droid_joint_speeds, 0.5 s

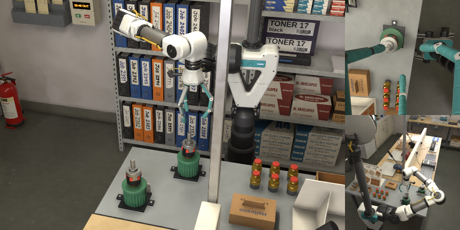R joints -26 122 48 117 -59 89 79, 381 -230 250, 0 0 -100, -86 52 0, 80, tips 0 -46 199, 40 23 199, -40 23 199. Torso joints 316. Base. Camera 1693 -118 1077, -84 -12 -53, -14 99 0

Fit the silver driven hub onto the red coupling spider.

[0.05, -0.03, 0.03, 0.05, 0.03, 0.04, 0.05, 0.54, 0.000, 0.000, 0.000, 0.000, 0.000, 0.000, 0.000, 0.000, 0.000, 0.001, 0.000, 0.000, 0.000]
